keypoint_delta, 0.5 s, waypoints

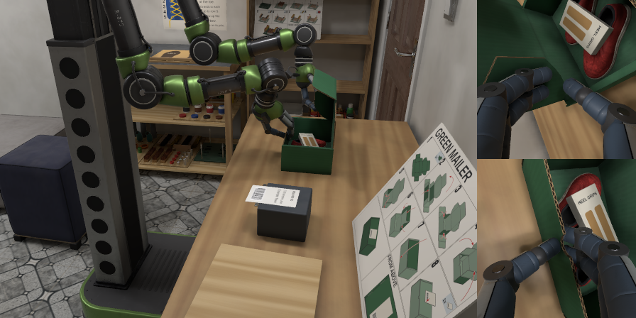R 140 511 1207, 50 82 28, 85 -40 -35, 0, tips 0 -4 142, 12 9 148, -12 10 146. L 249 440 1290, 25 63 -73, -36 76 53, 13, tips 0 16 146, 12 -13 146, -12 -15 147. Base. Camera 1378, -1 44 90, 100 1 0

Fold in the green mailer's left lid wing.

R501509501498502498498502498t500517491i500478489m500481492 L513506449529493502531483502t500500500i500499501m500500500 B500500500
